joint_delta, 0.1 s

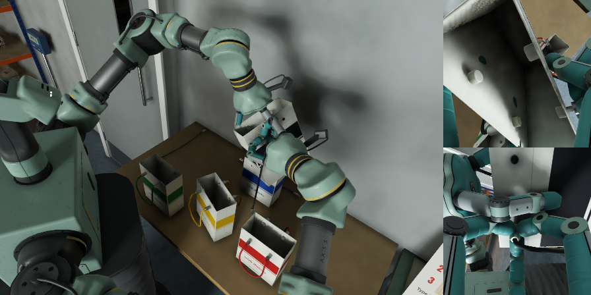R joints 94 41 -67 90 -58 66 -57, 523 -34 1360, 0 96 -28, -9 -28 -96, 6, tips 0 -12 132, 7 4 132, -12 7 133. L joints 130 18 -102 85 -95 86 -39, 561 9 1332, 41 -21 -89, 9 -96 28, 73, tips 0 44 146, 38 -27 146, -31 -29 145. Torso joints 453. Base. Camera 224 -480 1801, 29 67 -68, 94 -35 6

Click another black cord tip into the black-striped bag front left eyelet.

R500504501499501508496502t500518487i478488479m524486478 L506485497490501508495485t500492499i488511498m507515498 B500500500
